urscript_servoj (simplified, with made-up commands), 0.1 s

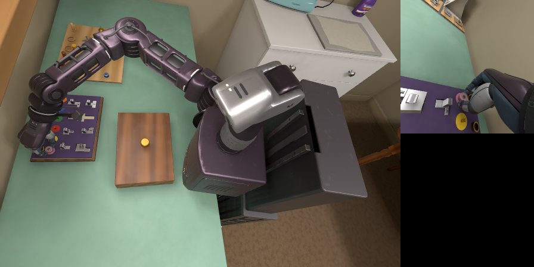R joints 95 33 -103 92 105 -40 -19, 533 -1 835, 4 5 -100, 33 94 6, 7, tips 13 25 105, 13 51 106, 5 37 58, -8 34 52, -18 34 47. Torso joints 523. Base. Camera 195 201 1490, -16 -47 -87, -97 -9 23
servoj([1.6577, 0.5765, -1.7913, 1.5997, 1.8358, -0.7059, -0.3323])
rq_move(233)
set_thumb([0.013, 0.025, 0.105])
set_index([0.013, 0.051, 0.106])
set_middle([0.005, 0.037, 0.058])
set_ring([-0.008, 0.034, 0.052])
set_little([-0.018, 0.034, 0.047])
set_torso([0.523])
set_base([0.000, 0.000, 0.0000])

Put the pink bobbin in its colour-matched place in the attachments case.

servoj([1.6543, 0.5748, -1.7914, 1.5972, 1.8346, -0.7042, -0.3336])
rq_move(228)
set_thumb([0.013, 0.023, 0.105])
set_index([0.013, 0.053, 0.106])
set_middle([0.005, 0.037, 0.059])
set_base([0.000, 0.000, -0.0002])
